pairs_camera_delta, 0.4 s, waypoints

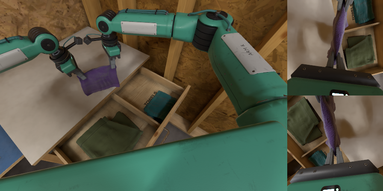R -161 -157 661, -11 61 79, -49 -72 48, 9. L -291 -94 614, 21 44 87, 50 72 -48, 9. Base. Head -11 56. Camera 767, 0 -55 -83

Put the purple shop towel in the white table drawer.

R: position x=+119 y=-68 z=+60 rotation rx=+3.4 ry=-13.1 rz=-13.6 grip=-3 | L: position x=+149 y=-37 z=+39 rotation rx=+3.0 ry=-12.6 rz=-13.1 grip=-4 | base forward=+0 left=+0 turn_left=+0.0 | head pan=+0.1 tilt=+0.0
